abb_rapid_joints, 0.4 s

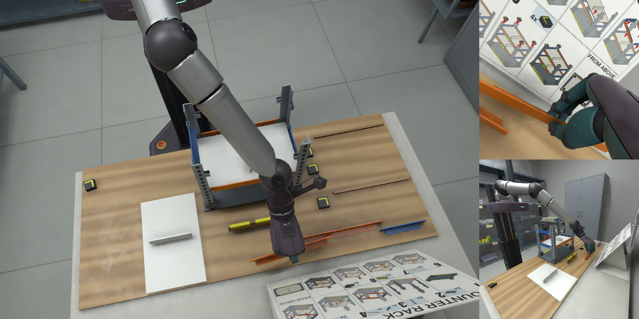R joints -10 99 33 41 74 -26 -93, 728 247 74, 5 1 -100, 100 4 5, 0, tips 15 39 124, 24 52 126, 7 53 125, -10 40 58, -21 41 52. Torso joints 973. Base. Camera 932 117 992, -47 5 -88, 19 98 -5
MoveAbsJ [-10.1,99.4,32.8,41.2,74.3,-26.0,-93.3], vmax, fine, tool0;
g_MoveTo 0.0;
Set_thumb [15.2,38.5,123.8];
Set_index [24.0,52.2,125.8];
Set_middle [6.8,53.4,124.6];
Set_ring [-9.7,40.4,57.8];
Set_little [-21.3,40.5,52.1];
Set_torso [972.6];
Set_base [0.0,0.0,0.0];

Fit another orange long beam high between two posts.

MoveAbsJ [-7.8,82.8,33.6,62.8,71.1,-32.7,-83.9], vmax, fine, tool0;
Set_thumb [16.2,46.0,121.4];
Set_index [22.9,48.4,124.5];
Set_middle [6.3,49.8,123.0];
Set_ring [-9.7,40.7,57.5];
Set_little [-21.0,40.7,51.8];
Set_base [0.0,0.2,0.0];
